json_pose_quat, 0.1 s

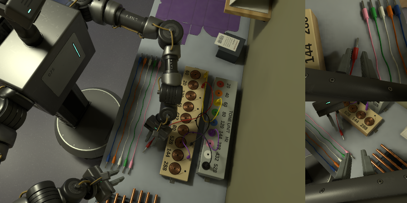R 491 -276 216, 38 52 -77, 88 -45 13, 22. L 528 -81 48, -13 -57 -81, -97 23 0, 22. Base. Camera 630 -284 1138, -15 33 -93, 91 42 0
{"right": {"position": [0.491, -0.276, 0.216], "rotation": [0.122, -0.790, -0.511, -0.316], "gripper": 0.022}, "left": {"position": [0.528, -0.081, 0.048], "rotation": [0.241, 0.591, -0.745, 0.191], "gripper": 0.022}, "base": [0.000, 0.000, 0.000]}

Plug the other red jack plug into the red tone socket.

{"right": {"position": [0.492, -0.276, 0.216]}, "left": {"position": [0.527, -0.084, 0.031], "rotation": [0.258, 0.587, -0.739, 0.204]}}
